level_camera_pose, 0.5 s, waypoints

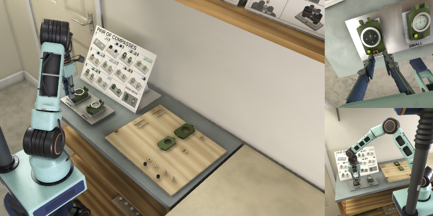R -422 1065 1336, 0 100 -2, 70 -1 -71, 26. Base. Camera 1147, 1 65 76, 100 -2 0
R395766584500600498570499429026 B500500500

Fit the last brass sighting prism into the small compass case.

R424763560500600499523499403035
